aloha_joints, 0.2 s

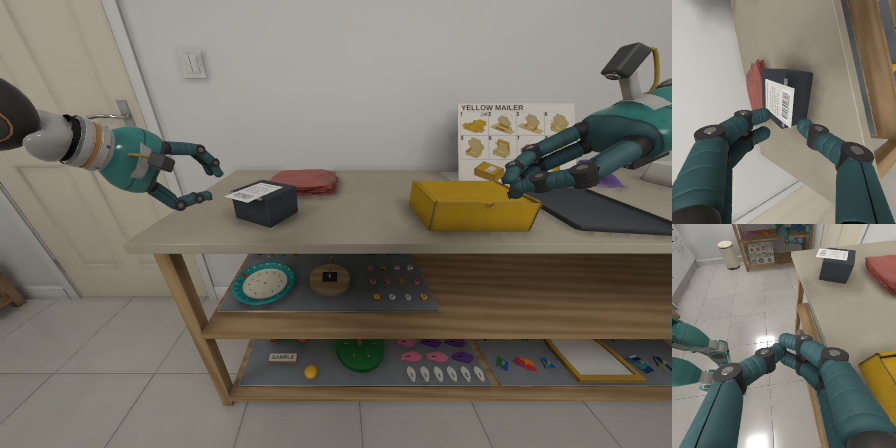R joints 64 83 -66 95 148 -55 7, 471 -232 973, 9 81 -58, 99 -11 0, 0, tips 0 -6 144, 12 3 146, -12 2 146. L joints 43 64 -38 103 50 -35 22, 606 240 931, 75 -38 -53, -47 25 -85, 29, tips 0 23 146, 12 -23 146, -12 -23 146. Torso joints 478. Base. Head 0 28. Camera 199 -1 1060, 88 0 -47, 0 -100 0
[0.742, 1.115, -0.657, 1.801, 0.876, -0.611, 0.390, 0.23, 0.000, 0.023, 0.146, 0.012, -0.023, 0.146, -0.012, -0.023, 0.146, 1.121, 1.441, -1.148, 1.653, 2.578, -0.952, 0.119, 0.00, 0.000, -0.006, 0.144, 0.012, 0.003, 0.146, -0.012, 0.002, 0.146, 0.478, 0.000, 0.000, 0.000, -0.001, 0.487]

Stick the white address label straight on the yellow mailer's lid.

[0.659, 1.037, -0.635, 1.721, 0.771, -0.422, 0.364, 0.18, 0.000, 0.020, 0.145, 0.012, -0.020, 0.146, -0.012, -0.020, 0.146, 1.120, 1.441, -1.148, 1.653, 2.578, -0.952, 0.118, 0.00, 0.000, -0.005, 0.144, 0.012, 0.003, 0.146, -0.012, 0.002, 0.146, 0.478, 0.000, 0.000, 0.000, -0.002, 0.487]
